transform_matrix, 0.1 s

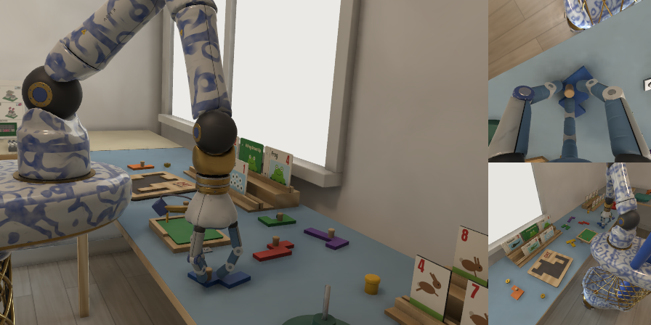R 248 -327 766, -1 -1 -100, 87 50 -1, 27, tips 0 -22 146, 18 10 146, -18 11 146. Base. Camera -138 -970 1127, 56 80 -21, 82 -56 6
matrix: -0.497 0.867 -0.008 0.248 0.868 0.497 -0.009 -0.327 -0.004 -0.012 -1.000 0.766; gripper: 0.027; thumb: 0.000 -0.022 0.146; index: 0.018 0.010 0.146; middle: -0.018 0.011 0.146
base: 0.000 0.000 0.000

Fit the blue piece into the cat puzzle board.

matrix: -0.497 0.868 -0.008 0.248 0.868 0.497 -0.009 -0.327 -0.004 -0.011 -1.000 0.766; gripper: 0.020; thumb: 0.000 -0.017 0.146; index: 0.014 0.008 0.146; middle: -0.014 0.009 0.146
